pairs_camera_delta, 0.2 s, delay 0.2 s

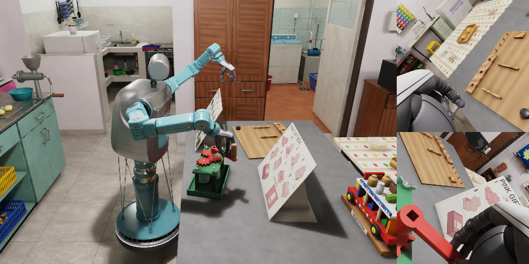R 124 94 1405, 16 92 35, 83 -32 46, 11, tips 13 30 125, 25 56 126, 6 58 125. L 196 -332 2064, 0 92 40, -98 -8 20, 42, tips 15 -8 124, 15 -86 126, 6 -44 74. Base. Camera 854, -1 -91 -41

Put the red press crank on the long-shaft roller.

R: position x=+1 y=+4 z=+2 rotation rx=-1.9 ry=+3.7 rz=+1.6 grip=-11 thumb thumb_x=+5 thumb_y=+35 thumb_z=-15 index index_x=-5 index_y=-16 index_z=-7 middle middle_x=-1 middle_y=-12 middle_z=-6 | L: position x=+0 y=+0 z=+0 grip=-1 index index_x=+0 index_y=-1 index_z=+0 middle middle_x=+0 middle_y=+0 middle_z=+0 | base forward=+0 left=+0 turn_left=+0.0
